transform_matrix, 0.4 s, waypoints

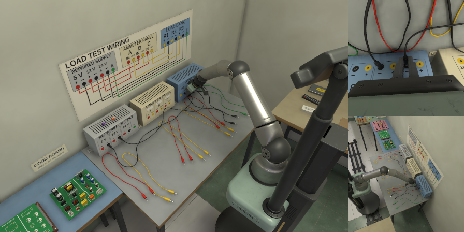R 726 -237 860, 51 0 -86, 0 100 0, 10. Base. Camera -112 799 1868, 51 -54 -67, -73 -68 -1
matrix: -0.863 -0.001 0.505 0.726 0.000 1.000 0.002 -0.237 -0.505 0.002 -0.863 0.860; gripper: 0.010
base: 0.000 0.000 0.000

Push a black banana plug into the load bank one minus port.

matrix: -0.863 0.000 0.505 0.735 0.000 1.000 0.001 -0.238 -0.505 0.001 -0.863 0.860; gripper: 0.000
